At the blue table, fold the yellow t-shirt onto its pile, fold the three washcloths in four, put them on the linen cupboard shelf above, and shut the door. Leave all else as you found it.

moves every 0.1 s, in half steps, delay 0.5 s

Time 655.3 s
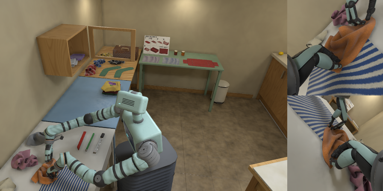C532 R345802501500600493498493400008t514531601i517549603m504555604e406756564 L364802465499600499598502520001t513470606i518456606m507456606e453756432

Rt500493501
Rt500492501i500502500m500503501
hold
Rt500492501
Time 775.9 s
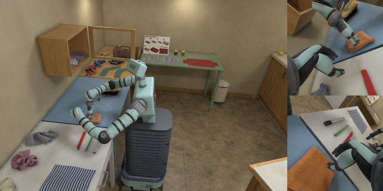C532 R398787608499597523503523403031t513517604i517561605m504561605e434745682 L381770577496599513533514407042t512488604i518433605m504433605e445748507

R502526502
R501524504
R503516504
R503510504
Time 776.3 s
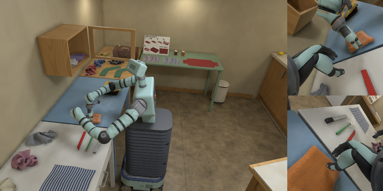C532 R398794607500597524503524403031t513517604i517561605m504561605e435748680 L381770577496599513533514407042t512488604i518433605m504433605e445748507

hold
hold
hold
R501500504t500504500i500494500m500494500
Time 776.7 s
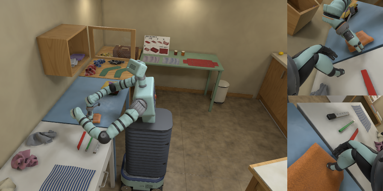C532 R397800607499597524502524403031t513517604i517561605m504561605e437752679 L381770577496599513533514407042t512488604i518433605m504433605e445748507

R501500506
R503500506t500504500i500494500m500494500
R503500506t500504500i500494500m500494500
R501500506t500504500i500494500m500494500
R501498508t501504500i500494499m500494499
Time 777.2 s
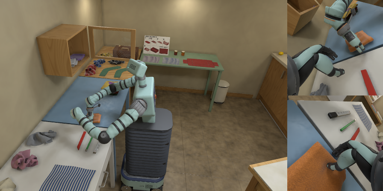C532 R398801607499597524502524403031t513517604i517561605m504561605e437752679 L381770577496599513533514407042t512488604i518433605m504433605e445748507

R501498508t501504500i500494499m500494499
R501500508t500504500i500495500m500495500
R501500508t500504500i500496500m500495500
R501500508t500505500i500495500m500494500
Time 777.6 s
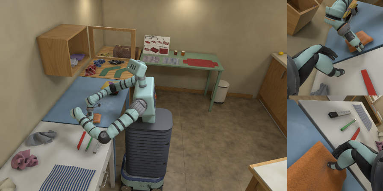C532 R398802608499597524502524403020t512521604i517554606m504554606e437753680 L381770577496599513533514407042t512488604i518433605m504433605e445748507

R501500508t500506500i500493499m500493499
R503500508t500501500i500493499m500492499
Ri500492498m500495498
Rt501510498i499494498m500495497
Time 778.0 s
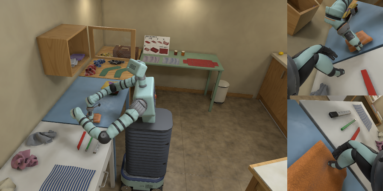C532 R398802609499597524502524403011t512524604i518548605m504548606e437753681 L381770577496599513533514407042t512488604i518433605m504433605e445748507

Rt502519495i499491496m501494496
R501500504t503526491i498487494m501492495
Rt503526491i498486494m501491495
Ri497487494
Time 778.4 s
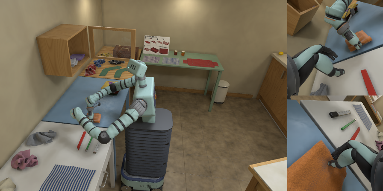C532 R398801610499597524502524403008t512524606i518545606m503545607e437753681 L381770577496599513533514407042t512488604i518433605m504433605e445748507

Rt502526491
hold
Ri499486494m500491496
hold
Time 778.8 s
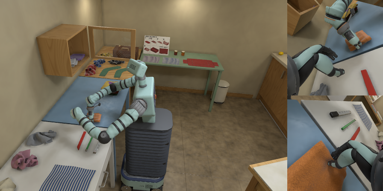C532 R398801610499597524502524403006t513524605i521542605m504543606e437753682 L381770577496599513533514407042t512488604i518433605m504433605e445748507

hold
hold
R501496504m500491495
R501490506
